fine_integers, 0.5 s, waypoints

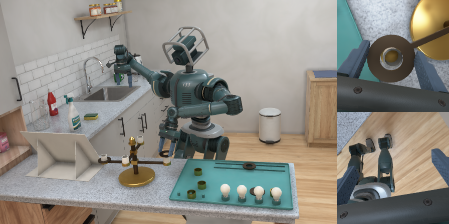R 330 -262 437, 0 0 -100, 0 -100 0, 110. L 464 208 164, 40 -3 -92, -3 -100 2, 67. Base. Camera 1530 1430 920, -64 -70 -32, -72 69 -9
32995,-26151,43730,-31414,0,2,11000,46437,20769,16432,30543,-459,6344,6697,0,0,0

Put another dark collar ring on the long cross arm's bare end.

32932,-26129,43705,-31415,3,2,11000,46159,20481,15232,30545,-458,6343,5806,13,-31,0
